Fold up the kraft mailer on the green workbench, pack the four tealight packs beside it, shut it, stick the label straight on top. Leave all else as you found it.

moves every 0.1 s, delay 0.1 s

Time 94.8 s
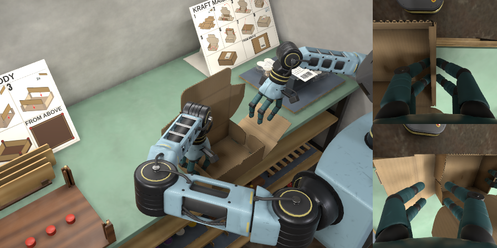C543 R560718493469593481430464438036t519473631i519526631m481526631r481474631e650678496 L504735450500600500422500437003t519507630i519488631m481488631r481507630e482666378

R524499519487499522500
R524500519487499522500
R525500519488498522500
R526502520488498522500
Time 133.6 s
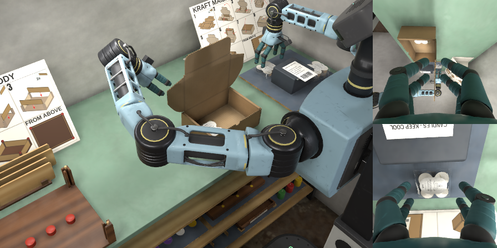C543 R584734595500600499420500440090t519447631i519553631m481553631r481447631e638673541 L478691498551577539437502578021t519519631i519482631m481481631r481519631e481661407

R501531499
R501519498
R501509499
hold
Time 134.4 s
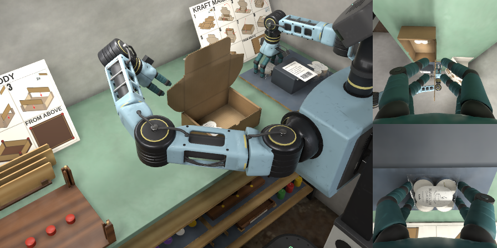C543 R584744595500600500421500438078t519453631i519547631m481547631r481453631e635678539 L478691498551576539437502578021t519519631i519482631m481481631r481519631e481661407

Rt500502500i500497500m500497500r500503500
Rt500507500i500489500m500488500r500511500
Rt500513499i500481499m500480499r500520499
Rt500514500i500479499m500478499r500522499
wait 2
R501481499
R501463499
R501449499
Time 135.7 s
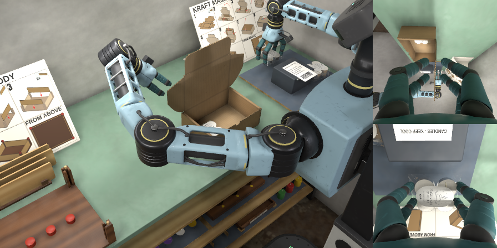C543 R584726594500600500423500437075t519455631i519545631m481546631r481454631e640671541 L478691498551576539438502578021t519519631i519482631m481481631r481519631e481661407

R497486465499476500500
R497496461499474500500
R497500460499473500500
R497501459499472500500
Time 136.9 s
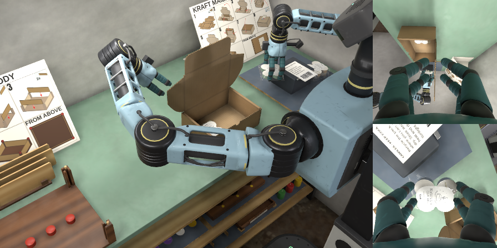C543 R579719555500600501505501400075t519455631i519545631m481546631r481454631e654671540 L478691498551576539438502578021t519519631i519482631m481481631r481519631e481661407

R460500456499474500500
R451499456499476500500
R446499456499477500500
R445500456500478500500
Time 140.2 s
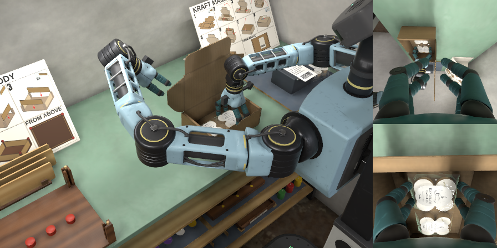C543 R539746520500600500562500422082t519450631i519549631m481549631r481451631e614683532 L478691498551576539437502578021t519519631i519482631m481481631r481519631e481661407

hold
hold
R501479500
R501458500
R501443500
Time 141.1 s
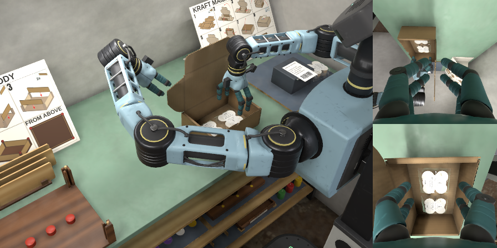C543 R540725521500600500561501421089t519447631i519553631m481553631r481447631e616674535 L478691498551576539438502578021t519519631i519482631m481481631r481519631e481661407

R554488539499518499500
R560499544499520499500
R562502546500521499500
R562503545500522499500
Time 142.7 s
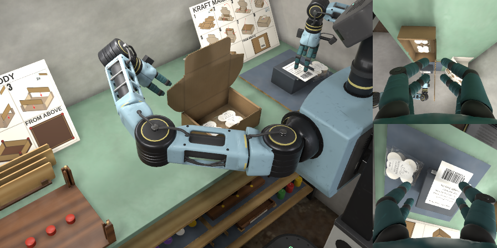C543 R616721576499600499446499416089t519447631i519553631m481553631r481447631e679668531 L478691498551576539437502578021t519519631i519482631m481481631r481519631e481661407

R550501533500529499500
R535500522500520499500
hold
R504499502
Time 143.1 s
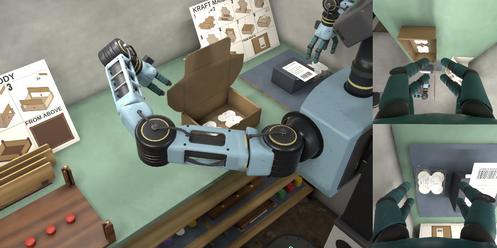C543 R632721587499600499422499437089t519447631i519553631m481553631r481447631e682667529 L478691498551577539437502578021t519519631i519482631m481481631r481519631e481661407

hold
hold
hold
hold
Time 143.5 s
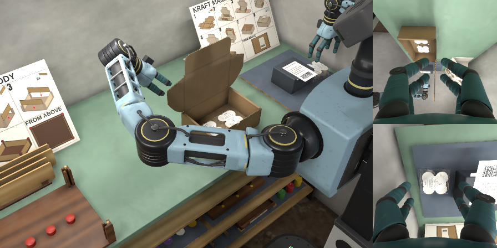C543 R635721589500600499419500441089t519447631i519553631m481553631r481447631e682667529 L478691498551577539437502578021t519519631i519482631m481481631r481519631e481661407

R500499498
R499499497
hold
hold
R500500499
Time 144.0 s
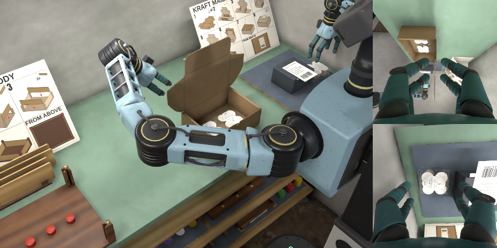C543 R634721588500600500419500441089t519447631i519553631m481553631r481447631e683666528 L478691498551577539438502578021t519519631i519482631m481481631r481519631e481661407

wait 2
R499517501
R498533503e494504504
R498540503
R499535502
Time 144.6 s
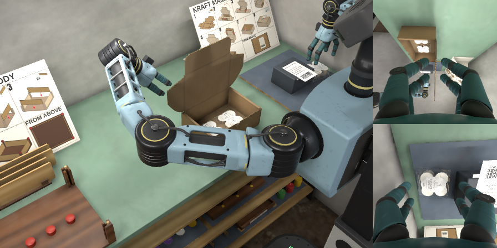C543 R634724589500600499419500441089t519447631i519553631m481553631r481447631e682667529 L478691498551577539437502578021t519519631i519482631m481481631r481519631e481661407

R499530500
R500526499
R501517498
hold
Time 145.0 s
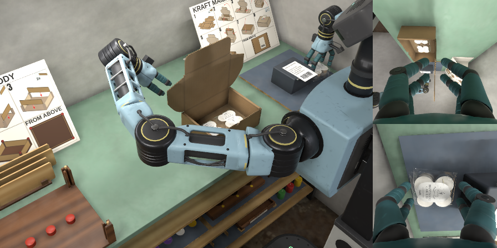C543 R633738590500600499419500441089t519447631i519553631m481553631r481447631e680670530 L478691498551577539437502578021t519519631i519482631m481481631r481519631e481661407

R500501499
Rt499505500i500495500m500494500r500505500
Rt499512500i500489500m500488500r500512500
Ri500489500
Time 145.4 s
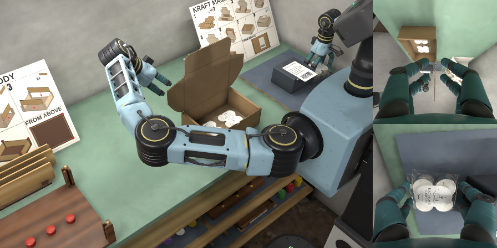C543 R634740589500600500419500441089t519447631i519553631m481553631r481447631e680670530 L478691498551577539437502578021t519519631i519482631m481481631r481519631e481661407

Rt500511500i500489500m500489500r500512500
Rt500503500i500496500m500495500r500504500
Rt500508500i500488500m500486500r500512500
Rt500514499i500479499m500478499r500520499
Ri500478499m500477499r500522499
Ri500479499m500478499
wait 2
R500480499
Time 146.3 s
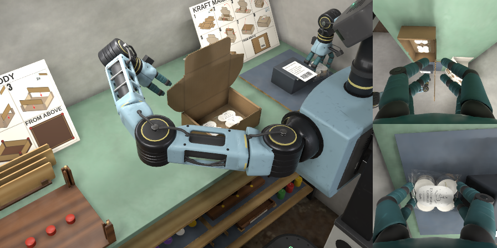C543 R634740590500600500419500441075t518454631i519546631m481546631r481454631e680670530 L478691498551577539437502578021t519519631i519482631m481481631r481519631e481661407

R500461499
R498447497
R494446493500497500500
R481458484500488500500
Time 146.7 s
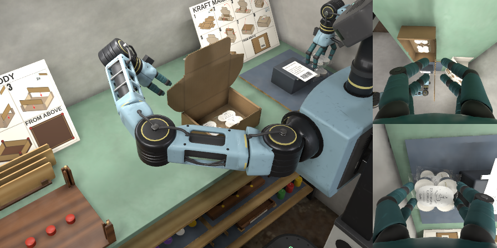C543 R633730590500600500419500441075t518454631i519546631m481546631r481454631e681668529 L478691498551577539438502578021t519519631i519482631m481481631r481519631e481661407

R467473475500480500500
R456488468500474500500
R453496465499472500500
R452500464499471500500
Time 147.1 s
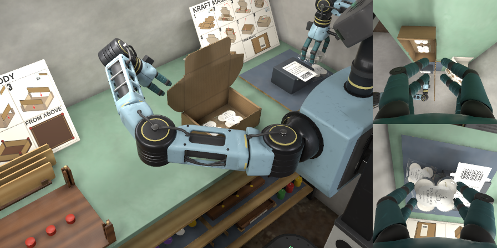C543 R621719581500600501436501423075t518454631i519546631m481546631r481454631e680666530 L478691498551577539438502578021t519519631i519482631m481481631r481519631e481661407

R453501463499472500500
R453501463500472500500
R453500464500472500500e473503513
R452500464499471501500
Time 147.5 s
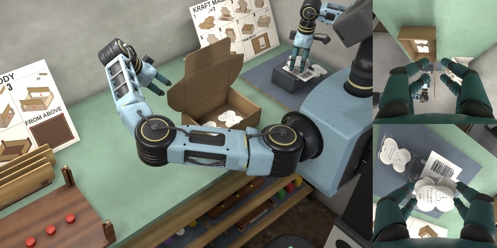C543 R604719568501600501466501406075t518454631i519546631m481546631r481454631e674668534 L478691498551577539438502578021t519519631i519482631m481481631r481519631e481661407

R452500464499471501500
R452501463499472501500
R450501462500472501500
R447500459500474501500
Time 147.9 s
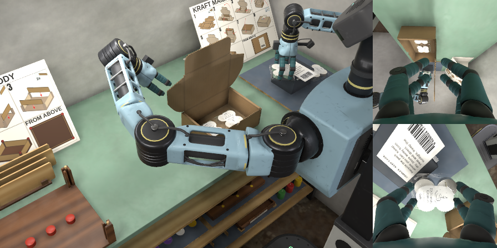C543 R587719556500600500501500400075t518454631i519546631m481546631r481454631e663670538 L478691498551577539438502578021t519519631i519482631m481481631r481519631e481661407

R445500457500477500500
R443500455500480500500
R442500454500483501500
R442499454500484501500
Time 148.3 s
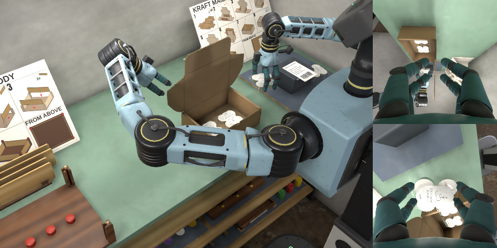C543 R567720541501600500529500404075t518454631i519546631m481546631r481454631e645672541 L478691498551577539437502578021t519519631i519482631m481481631r481519631e481661407

R443499454500484501500e439498491
R443499454500484501500
R443499454500485501500
R443499455500485501500
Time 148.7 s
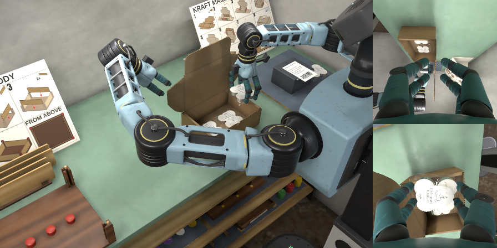C543 R548720527501600500545500411075t518454631i519546631m481546631r481454631e623672538 L478691498551577539437502578021t519519631i519482631m481481631r481519631e481661407

R444500456500486501500
R449506459500489502500
R456510464500494502500
R472509477500497502500
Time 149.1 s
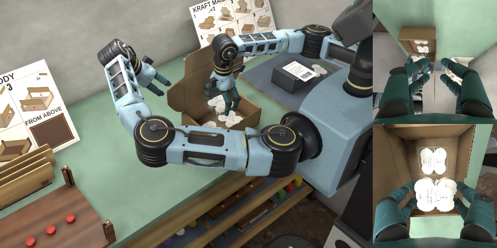C543 R526721509501600500561499421075t518454631i519546631m481546631r481454631e602671528 L478691498551576539437502578021t519519631i519482631m481481631r481519631e481661407

hold
hold
hold
hold
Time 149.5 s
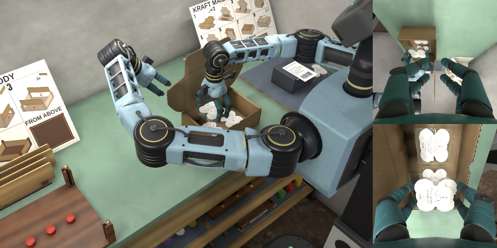C543 R520723505501600500563500422075t518454631i519546631m481546631r481454631e595671522 L478691498551576539438502578021t519519631i519482631m481481631r481519631e481660407

hold
hold
hold
R503500500
hold
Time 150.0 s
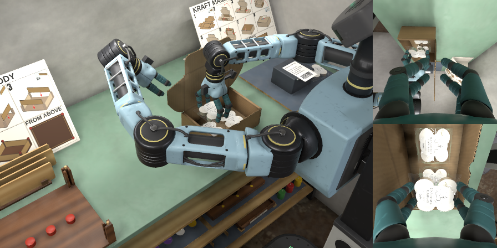C543 R520723505500600500562500422075t518454631i519546631m481546631r481454631e595671522 L478691498551576539437502578021t519519631i519482631m481481631r481519631e481661407

hold
hold
R501515500
R501530500
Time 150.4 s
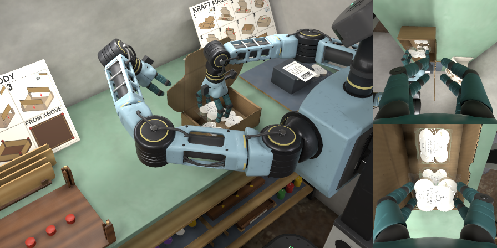C543 R521723505500600500562500422075t518454631i519546631m481546631r481454631e596672523 L478691498551576539438502578021t519519631i519482631m481481631r481519631e481661407

R502541500
R502540500
R502534500
R502525499t500511500i500485500m500484500r500516500
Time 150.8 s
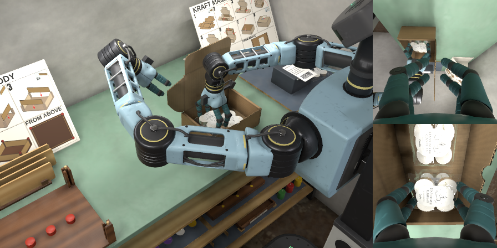C543 R521734505500600500562500422075t518454631i519546631m481546631r481454631e596677521 L478691498551576539437502578021t519519631i519482631m481481631r481519631e481661407

R501514500t500504500i500495500m500495500r500505500
Rt500499500i500501500m500501500r500499500
Rt500497500i500503500m500503500r500497500
Rt500495500i500505500m500505500r500495500
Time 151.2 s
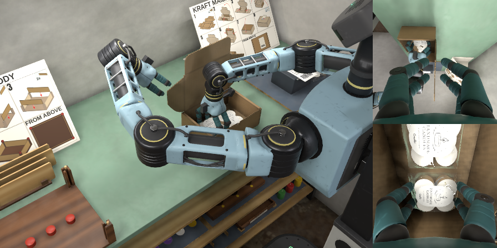C543 R521742505500600500562500422076t518454631i519546631m481546631r481454631e596680520 L478691498551576539438502578021t519519631i519482631m481481631r481519631e481661407

Rt500493500i500506500m500506500r500494500
Rt500495500i500505500
hold
hold
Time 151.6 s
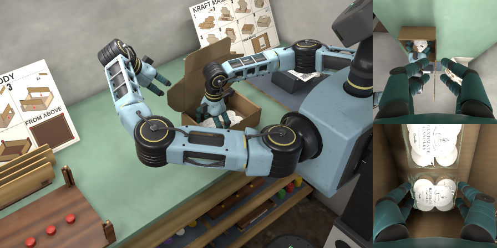C543 R521742505500600500562500422089t518447631i519552631m481552631r481448631e596680520 L478691498551576539437502578021t519519631i519482631m481481631r481519631e481661407

hold
R502478500
R502458500
R504442501500501500500
R509442505500502500500
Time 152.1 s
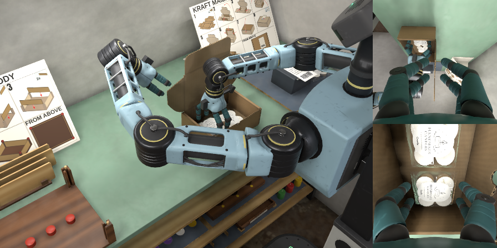C543 R521736505500600500562500422090t518447631i519553631m481553631r481447631e596677522 L478691498551576539438502578021t519519631i519482631m481481631r481519631e481661407

R524454517500506500500
R541471531500509500500
R555487542500513499500
R561496546499514499500
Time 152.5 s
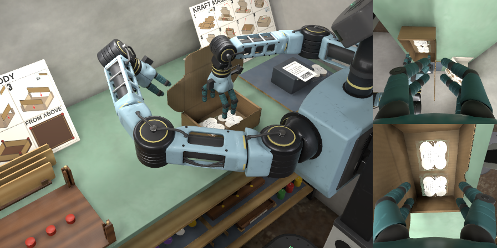C543 R525720509499600500559501419090t518447631i519553631m481553631r481447631e603670528 L478691498551576539438502578021t519519631i519482631m481481631r481519631e481661407

R563501547499515499500
R563502547499515499500
R563502547500515499500
R563502547500515499500
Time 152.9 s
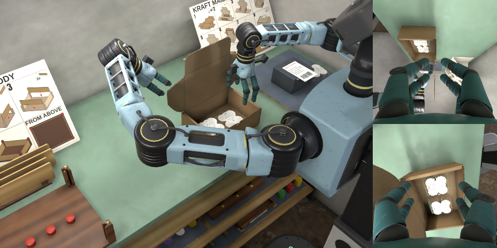C543 R549719527499600500542501409090t518447631i519553631m481553631r481447631e625671539 L478691498551576539438502578021t519519631i519482631m481481631r481519631e481661407

R563502547500515499500
R563502547499516499500
R563502546499520498500
R562501545500524498500
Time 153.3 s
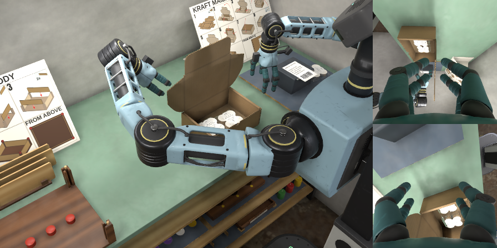C543 R570719543499600500525500403090t518447631i519553631m481553631r481447631e648671541 L478691498551576539438502578021t519519631i519482631m481481631r481519631e481661407

R559501542500528499500
R557502540500531499500
R555501539500532499500
R554501539500532499500
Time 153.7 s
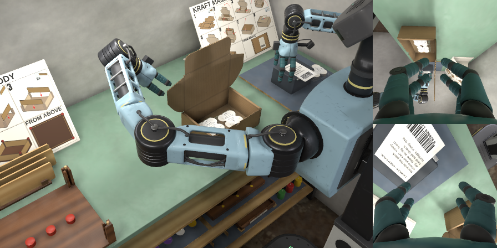C543 R591720559499600499493499400090t518447631i519553631m481553631r481447631e665669537 L478691498551576539438502578021t519519631i519482631m481481631r481519631e481661407

R554501538501531499500
R554501538501531499500
R554501538501531499500
R554501538500532500500
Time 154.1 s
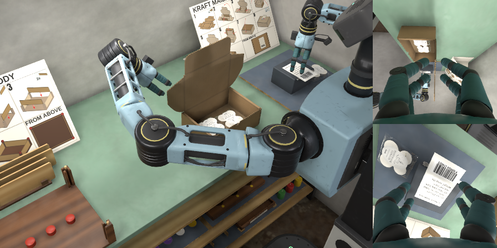C543 R608720571500600499460499409090t518447631i519553631m481553631r481447631e676668533 L478691498551576539437502578021t519519631i519482631m481481631r481519631e481661407

R553501537500532500500
R550500535501530500500
R535500524501520499500
R518499511501510499500
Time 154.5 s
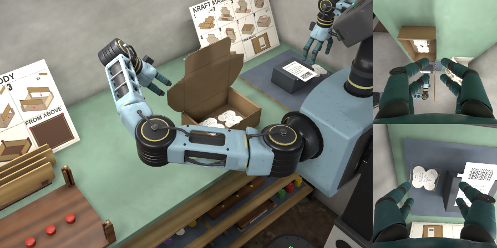C543 R629721587499600499424499435090t518447631i519553631m481553631r481447631e681667530 L478691498551577539437502578021t519519631i519482631m481481631r481519631e481661407

hold
R500499499
hold
R500503499
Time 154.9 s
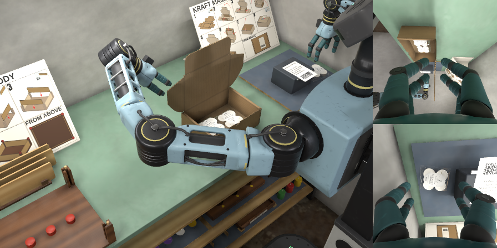C543 R634721590500600500419500442090t518447631i519553631m481553631r481447631e682666529 L478691498551577539437502578021t519519631i519482631m481481631r481519631e481661407

R500520499500505500500
R501539500500509500500
R501548500500510500500
R501545499500507500500
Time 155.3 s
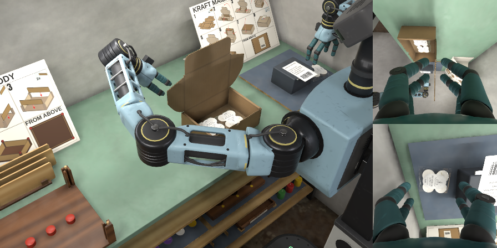C543 R634727590500600500416500446090t518447631i519553631m481553631r481447631e681668529 L478691498551577539437502578021t519519631i519482631m481481631r481519631e481661407

R500538499
R500531498
R500520498501500500500
hold
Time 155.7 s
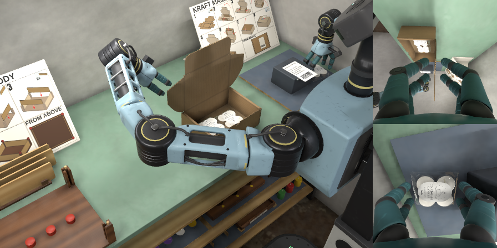C543 R634741590500600499413500451090t518447631i519553631m481553631r481447631e679671530 L478691498551577539437502578021t519519631i519482631m481481631r481519631e481661407

hold
Rt500507500i500495500m500494500r500506500
Rt500513500i500489500m500488500r500512500
Rt500513500i500489500r500512500
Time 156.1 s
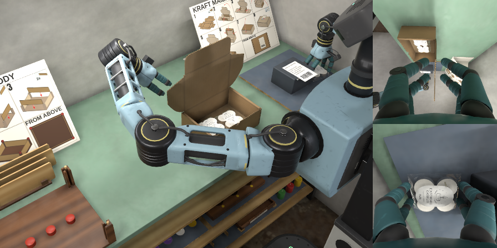C543 R634745590500600500413500451088t518448631i519552631m481552631r481448631e679672530 L478691498551577539437502578021t519519631i519482631m481481631r481519631e481661407

Rt500506500i500488500m500488500r500512500
Rt500504500i500496500m500495500r500503500
Rt500509500i500488500m500487500r500512500
Rt500515499i500480499m500479499r500520499
Rt500516499i500478499m500477499r500522499
hold
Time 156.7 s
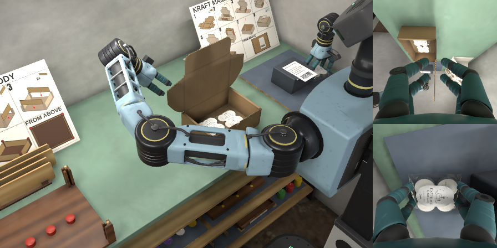C543 R634744590500600500413500451075t519455631i519546631m481547631r481455631e679672530 L478691498551577539437502578021t519519631i519482631m481481631r481519631e481661407

hold
R501481499t500512500
R501461499
R500446499
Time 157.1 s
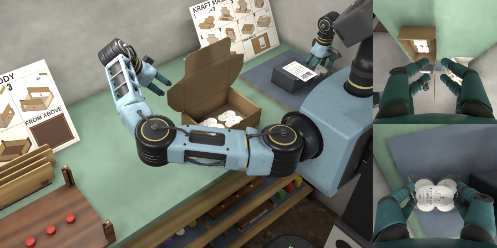C543 R634743590500600500413500451071t519458631i519545631m481546631r481454631e679672530 L478691498551577539437502578021t519519631i519482631m481481631r481519631e481661407

R498444497500499500500
R488450490500493500500
R477459483500486500500e497492503
R466475474499478500500e494493505
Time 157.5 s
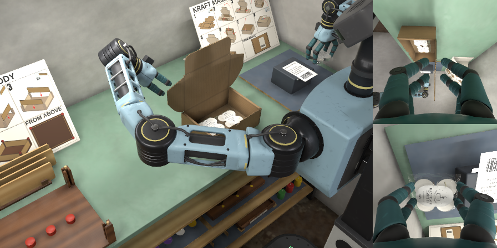C543 R632723588500600501415500447071t519458631i519545631m481545631r481454631e682667529 L478691498551577539438502578021t519519631i519482631m481481631r481519631e481661407

R459488469499474500500e489499507
R456497466499472500500e486502509
R454500465500471500500
R455501466500471500500
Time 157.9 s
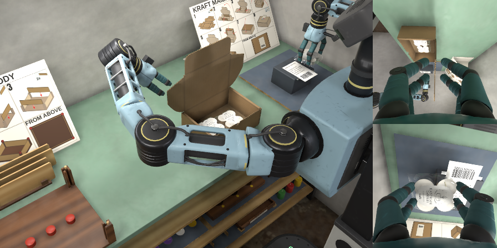C543 R620718579500600500432500426071t519458631i519545631m481545631r481454631e679666531 L478691498551577539438502578021t519519631i519482631m481481631r481519631e481660407

R455501466500471500500
R455501466499471500500
R455500465499471501500
R455500465499472501500
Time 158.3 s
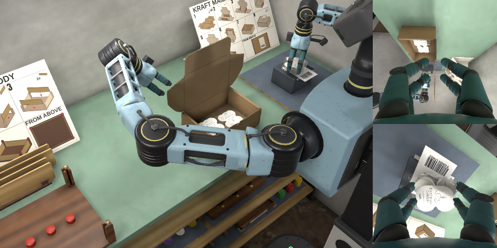C543 R601719566501600500467501406071t519458631i519545631m481545631r481454631e672668534 L478691498551577539438502578021t519519631i519482631m481481631r481519631e481660407

R455500465500472501500
R454501465500471500500
R453501464500471500500
R449500461500472501500e454502509
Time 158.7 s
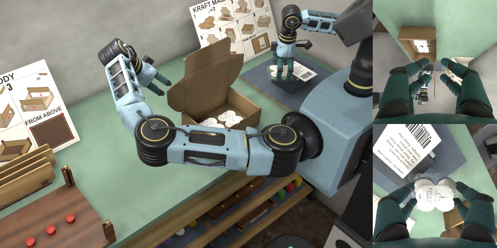C543 R587719556500600500497500400071t519458631i519545631m481545631r481454631e661671538 L478691498551577539438502578021t519519631i519482631m481481631r481519631e481660407

R446500458499472501500
R443499456500473501500
R442499455500473501500
R442499455500474501500
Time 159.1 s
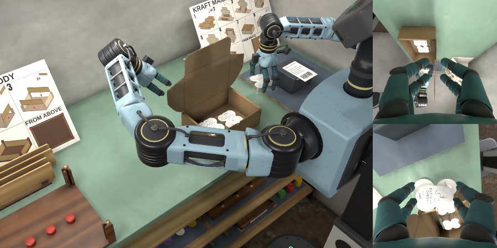C543 R565720540501600500536500407071t519458631i519545631m481545631r481454631e644672541 L478691498551577539437502578021t519519631i519482631m481481631r481519631e481661407

R443501455500476501500
R447506458500482501500
R455510464500489501500
R472509476500495501500
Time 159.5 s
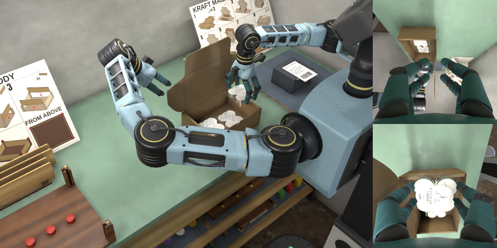C543 R545721524501600500560500420071t519458631i519545631m481545631r481454631e622672538 L478691498551577539437502578021t519519631i519482631m481481631r481519631e481661407

R488505489
R498501497
hold
R502499501500500501500
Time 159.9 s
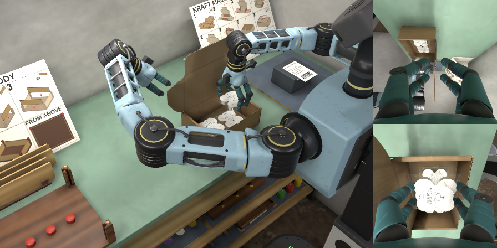C543 R539723520501600500562500422071t519458631i519545631m481545631r481454631e614673535 L478691498551576539437502578021t519519631i519482631m481481631r481519631e481661407

R501502500
R501515500
R502530500
R502540500
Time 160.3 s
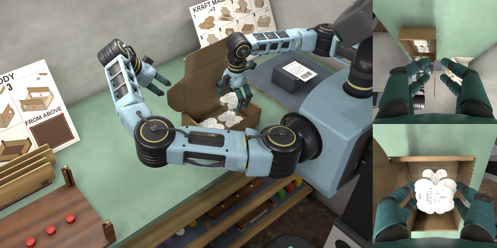C543 R539724520500600500562500422071t519458631i519545631m481545631r481454631e614674535 L478691498551576539438502578021t519519631i519482631m481481631r481519631e481661407

R502540500
R502534500
R501525500t500509500i500485500m500484500r500518500
R501515500t500503500i500495500m500494500r500506500
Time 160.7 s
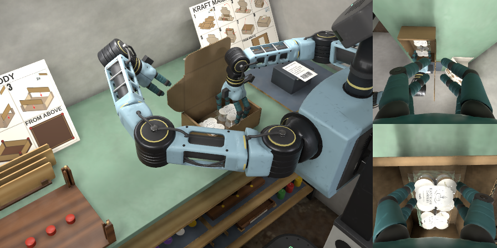C543 R539740520500600500562500422071t519458631i519545631m481545631r481454631e615680534 L478691498551576539437502578021t519519631i519482631m481481631r481519631e481661407

Rt500499500i500501500m500501500r500499500
R502501499t500497500i500503500m500503500r500497500
Rt500495500i500505500m500505500r500494500
Rt500490500i500509500m500509500r500493500
